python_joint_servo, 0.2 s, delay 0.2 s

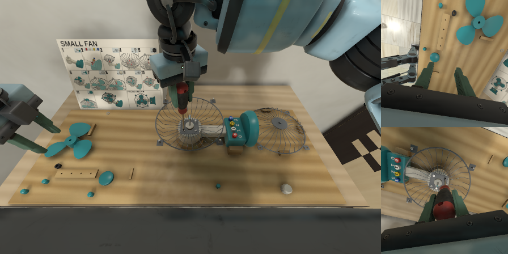R joints 133 9 -86 88 -77 96 51, 475 23 258, -1 0 -100, -50 87 0, 33. L joints 105 77 -57 130 100 -106 -37, 370 352 226, -1 0 -100, 100 -1 -1, 46. Torso joints 364. Base. Head 0 55. Camera 202 0 514, 58 0 -82, 0 -100 0
right.servo_j([2.317, 0.154, -1.509, 1.543, -1.350, 1.669, 0.883])
right.gripper.move(0.033)
left.servo_j([1.827, 1.342, -0.987, 2.270, 1.738, -1.859, -0.643])
left.gripper.move(0.046)
torso.move(0.364)
base.move(0.000, 0.000, 0.000)
head.move(0.001, 0.954)

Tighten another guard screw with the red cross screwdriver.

right.servo_j([2.298, 0.138, -1.444, 1.498, -1.375, 1.738, 0.162])
right.gripper.move(0.000)
